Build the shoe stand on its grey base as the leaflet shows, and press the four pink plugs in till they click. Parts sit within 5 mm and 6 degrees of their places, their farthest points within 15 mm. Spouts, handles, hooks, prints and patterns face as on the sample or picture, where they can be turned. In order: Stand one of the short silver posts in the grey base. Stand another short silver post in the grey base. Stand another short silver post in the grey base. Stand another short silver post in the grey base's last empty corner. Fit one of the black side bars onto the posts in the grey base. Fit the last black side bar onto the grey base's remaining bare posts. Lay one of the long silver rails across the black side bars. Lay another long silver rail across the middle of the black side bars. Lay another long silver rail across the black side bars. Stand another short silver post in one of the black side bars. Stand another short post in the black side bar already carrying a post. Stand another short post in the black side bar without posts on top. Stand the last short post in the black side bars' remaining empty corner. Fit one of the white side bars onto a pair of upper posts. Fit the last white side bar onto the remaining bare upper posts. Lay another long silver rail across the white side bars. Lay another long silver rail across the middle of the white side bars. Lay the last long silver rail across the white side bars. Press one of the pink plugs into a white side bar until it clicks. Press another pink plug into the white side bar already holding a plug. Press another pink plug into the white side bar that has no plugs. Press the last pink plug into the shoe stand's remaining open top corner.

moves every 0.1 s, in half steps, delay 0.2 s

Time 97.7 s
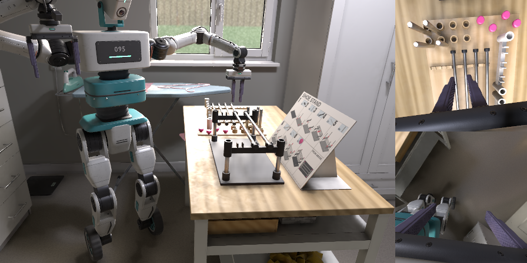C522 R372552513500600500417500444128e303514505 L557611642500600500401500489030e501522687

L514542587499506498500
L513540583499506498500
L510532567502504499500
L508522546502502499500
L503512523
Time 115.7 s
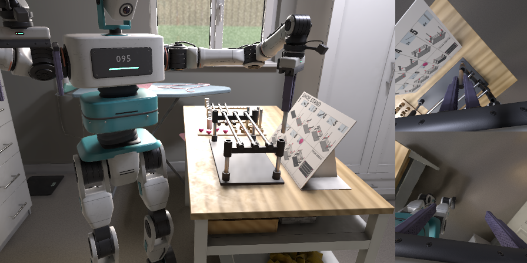C522 R390552436500600500412500453128e321513435 L575572480500600500447500415014e557536546

R500500500
hold
hold
hold
L498518494
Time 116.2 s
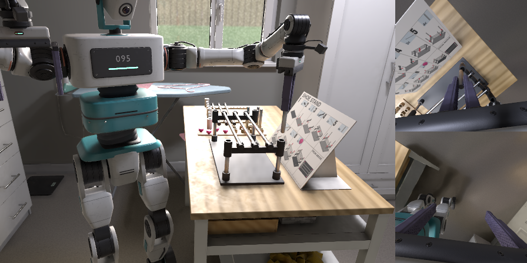C522 R390552436500600500412500453128e320514435 L575572480500600500447500415014e557536546

Re498500501 L495536489e500500504
L499538492e499498509
L500532496
L500530500501500502500
L501526502
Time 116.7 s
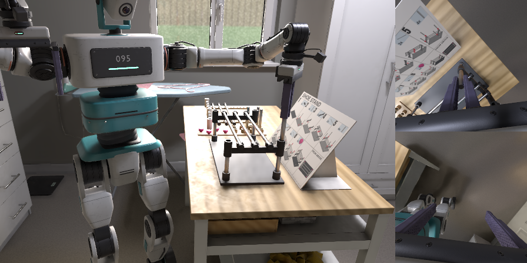C522 R390552436500600500412500453128e320513435 L575580478500600500447500415014e557536547

L501534502
L501544502503500501500
L503554501
L503554503504500505500
L502544504
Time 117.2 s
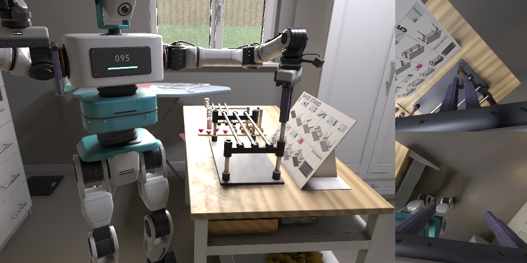C522 R389552436500600500412500453128e320513435 L575583478501600500447500415014e557538548

hold
hold
L501516502503500501500
L500504500500500500522
L500500500
hold
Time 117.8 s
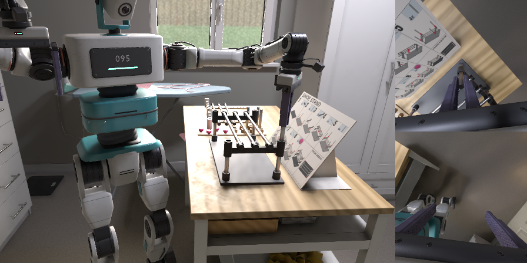C522 R390552436500600500412500453128e320514435 L575585478500600500447500415014e557538548

hold
hold
hold
L500498500
L500482500
L500464500
